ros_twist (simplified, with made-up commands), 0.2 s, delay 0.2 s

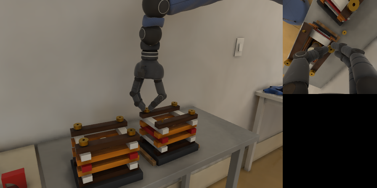R 708 -169 181, 0 1 -100, 97 26 0, 12, tips 0 -16 172, 15 12 174, -15 26 179. Base. Camera 261 379 456, 63 -72 -31, -75 -66 2

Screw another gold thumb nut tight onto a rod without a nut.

twist: {linear: {x: 0.000, y: 0.000, z: 0.000}, angular: {x: 0.00, y: 0.00, z: 0.00}}
gripper: {position: 0.036}
thumb: {thumb_x: 0.000, thumb_y: 0.023, thumb_z: 0.000}
index: {index_x: 0.000, index_y: -0.036, index_z: -0.001}
middle: {middle_x: 0.000, middle_y: 0.000, middle_z: 0.000}
cmd_vel: {linear: {x: 0.000, y: 0.000}, angular: {z: 0.00}}
